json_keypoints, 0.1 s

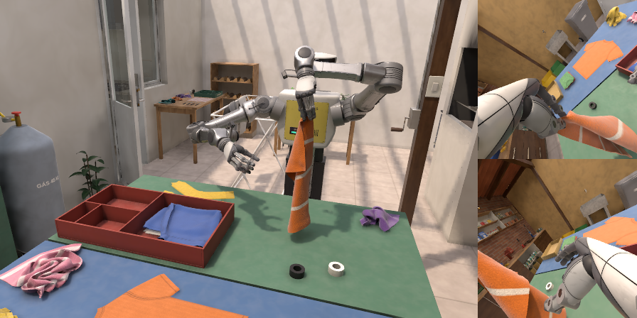R 632 -147 1121, -1 94 -34, 100 1 0, 79, tips 11 4 134, 25 99 136, 7 98 135, -12 99 131. L 629 46 1322, 1 26 -97, -100 -1 -1, 0, tips 16 -38 134, 25 -54 135, 2 -52 135, -11 -50 131. Base. Camera 1872 161 1595, -90 -27 -34, -29 96 2
{"right": {"points": [632.3, -259.7, 1162.2, 582.2, -147.1, 1121.6, 680.8, -146.6, 1121.2], "thumb": [10.9, 3.7, 134.3], "index": [24.5, 98.7, 135.9], "middle": [6.7, 98.3, 135.4], "ring": [-11.7, 99.3, 131.5]}, "left": {"points": [628.3, 15.0, 1438.4, 618.9, 46.1, 1322.4, 638.9, 46.3, 1322.6], "thumb": [16.5, -38.1, 134.2], "index": [25.1, -53.7, 135.5], "middle": [2.4, -52.2, 135.3], "ring": [-11.3, -49.8, 131.1]}, "base": [0.0, 0.0, 0.000]}

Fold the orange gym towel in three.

{"right": {"points": [632.3, -259.7, 1162.3, 582.0, -147.2, 1121.6, 680.9, -146.6, 1121.2], "thumb": [11.3, 3.4, 134.3], "index": [24.6, 98.9, 135.9], "middle": [6.6, 98.5, 135.5], "ring": [-11.7, 99.5, 131.5]}, "left": {"points": [628.2, 15.0, 1438.5, 618.8, 46.2, 1322.6, 639.0, 46.3, 1322.7], "thumb": [20.2, -71.5, 118.5], "index": [19.5, -33.2, 125.1], "middle": [5.2, -41.6, 129.5], "ring": [-11.1, -51.4, 131.7]}, "base": [0.1, 0.0, 0.000]}
